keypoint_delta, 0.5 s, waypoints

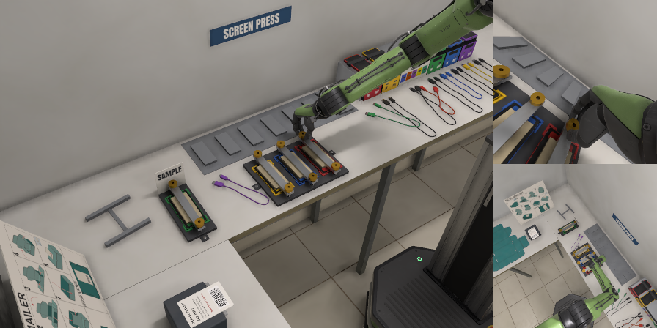R 184 1077 1241, 1 100 0, -57 0 82, 18, tips 14 30 124, 23 63 125, 5 62 125, -10 42 56. Base. Camera 1128, 0 70 71, 100 1 0

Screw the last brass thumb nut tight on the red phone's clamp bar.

R498499500483500507516500489t505534485i498484494m500484493r500500501 B500500500
